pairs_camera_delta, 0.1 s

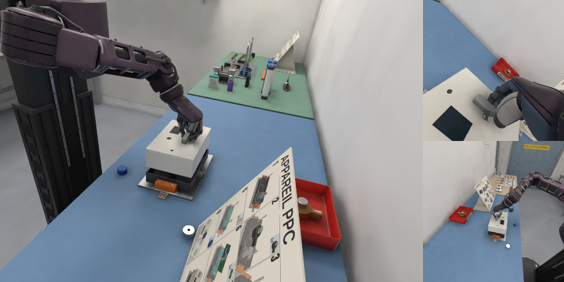R -64 -17 738, -14 86 50, 97 23 -13, 11, tips 13 25 105, 20 48 106, 6 48 105, -8 36 47, -18 35 43. Base. Camera 1358, 11 -86 -50

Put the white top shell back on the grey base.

position x=-1 y=+0 z=+1 grip=-11 thumb thumb_x=+2 thumb_y=+22 thumb_z=-8 index index_x=-2 index_y=-11 index_z=-4 middle middle_x=-1 middle_y=-10 middle_z=-5 ring ring_x=+0 ring_y=+0 ring_z=+0 little little_x=+0 little_y=+0 little_z=+0 | base forward=+0 left=+0 turn_left=+0.0
